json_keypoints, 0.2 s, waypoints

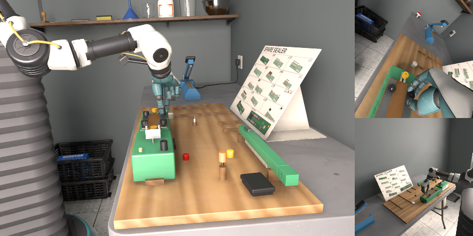R 479 -364 92, 0 -1 -100, 59 81 -1, 10, tips 15 34 124, 25 59 126, 6 58 125, -10 40 63, -21 39 57. Base. Camera 121 -1201 315, 42 87 -27, 89 -45 -5
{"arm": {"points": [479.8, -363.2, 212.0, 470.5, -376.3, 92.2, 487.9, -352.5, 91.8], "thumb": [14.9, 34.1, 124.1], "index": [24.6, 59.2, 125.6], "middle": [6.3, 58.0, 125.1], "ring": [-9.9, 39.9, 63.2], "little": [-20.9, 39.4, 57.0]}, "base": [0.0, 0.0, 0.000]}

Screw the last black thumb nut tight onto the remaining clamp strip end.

{"arm": {"points": [478.9, -363.1, 212.4, 470.3, -368.6, 92.4, 487.4, -358.2, 92.4], "thumb": [18.4, 62.1, 112.1], "index": [21.0, 43.2, 119.1], "middle": [5.2, 44.9, 118.1], "ring": [-10.0, 40.0, 60.8], "little": [-20.2, 39.4, 55.6]}}
